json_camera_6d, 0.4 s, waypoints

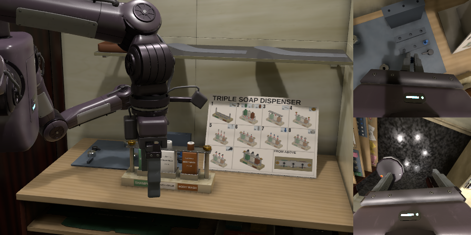R -48 107 903, -1 96 28, 16 27 -95, 110. L -62 83 1956, 28 73 63, 82 16 -56, 9. Base. Camera 721, 1 -96 -28
{"right": {"position": [-0.048, 0.107, 0.903], "rotation": [0.987, -0.035, 0.154, 0.158, 0.274, -0.949], "gripper": 0.110}, "left": {"position": [-0.062, 0.083, 1.956], "rotation": [0.503, -0.669, 0.547, 0.816, 0.159, -0.555], "gripper": 0.009}, "base": [0.000, 0.000, 0.000]}

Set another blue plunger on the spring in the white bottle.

{"right": {"position": [-0.048, 0.108, 0.903], "rotation": [0.987, -0.035, 0.154, 0.158, 0.276, -0.948], "gripper": 0.110}, "left": {"position": [-0.051, 0.057, 1.815], "rotation": [0.584, -0.648, 0.488, 0.742, 0.184, -0.644], "gripper": 0.009}, "base": [0.000, 0.000, 0.000]}
